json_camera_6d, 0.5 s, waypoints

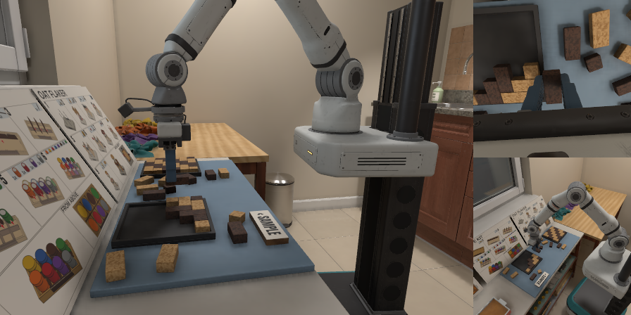R -147 38 688, -1 97 24, -23 -24 94, 24. Camera 278, 1 -97 -23
{"arm": {"position": [-0.147, 0.038, 0.688], "rotation": [-0.973, 0.046, -0.228, -0.232, -0.237, 0.943], "gripper": 0.024}}

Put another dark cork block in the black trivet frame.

{"arm": {"position": [-0.159, 0.069, 0.629], "rotation": [-0.979, 0.039, -0.202, -0.205, -0.227, 0.952], "gripper": 0.000}}
